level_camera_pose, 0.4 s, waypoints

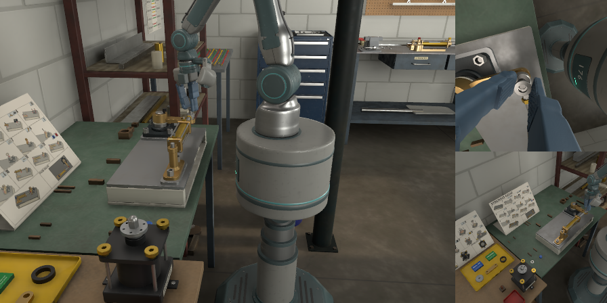R -129 438 1372, 9 99 -5, 81 -10 -57, 23. Base. Camera 1441, 0 41 91, 100 0 0
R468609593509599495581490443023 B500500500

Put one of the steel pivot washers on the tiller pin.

R467611593509599495581490442000
